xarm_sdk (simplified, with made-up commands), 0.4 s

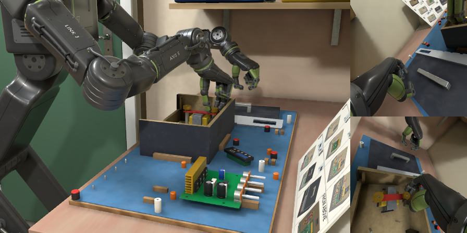R 475 -1 92, 0 0 -100, 69 72 0, 21, tips 16 29 124, 24 67 126, 6 65 125, -9 40 57, -21 41 52. L 582 240 86, 13 -12 -98, -75 63 -17, 11, tips 18 -28 106, 18 -66 108, 6 -43 74, -10 -40 66, -22 -39 60. Base. Camera 500 -1087 390, -12 95 -29, 99 12 -1
right.set_servo_cartesian([475.1, -0.8, 92.2, 180.0, 0.0, 136.3])
right.set_gripper_position(189)
right.move_thumb(15.6, 29.4, 124.2)
right.move_index(23.8, 66.5, 125.6)
right.move_middle(6.3, 64.9, 125.1)
right.move_ring(-9.4, 40.4, 57.3)
right.move_little(-21.2, 40.6, 51.9)
left.set_servo_cartesian([581.9, 240.4, 86.0, -169.9, -0.3, -130.0])
left.set_gripper_position(100)
left.move_thumb(17.6, -28.5, 106.0)
left.move_index(17.9, -66.3, 108.2)
left.move_middle(5.8, -43.2, 74.5)
left.move_ring(-9.7, -40.1, 65.8)
left.move_little(-21.6, -39.1, 59.7)
base.move(0.0, 0.0, 0.0)

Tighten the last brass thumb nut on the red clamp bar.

right.set_servo_cartesian([476.1, -1.9, 91.4, 179.9, -0.3, 178.8])
right.set_gripper_position(293)
right.move_thumb(15.7, 23.0, 124.1)
right.move_index(23.8, 70.8, 125.6)
right.move_middle(6.3, 70.8, 125.0)
right.move_ring(-10.3, 41.2, 63.4)
right.move_little(-21.3, 39.3, 57.4)
left.set_servo_cartesian([582.0, 240.2, 85.9, -170.0, -0.3, -130.0])
left.set_gripper_position(101)
left.move_thumb(17.6, -28.4, 106.0)
left.move_index(18.3, -65.6, 108.1)
left.move_middle(5.8, -43.2, 74.6)
left.move_ring(-9.7, -40.2, 65.7)
left.move_little(-21.4, -39.1, 59.7)
base.move(0.0, 0.1, 0.0)
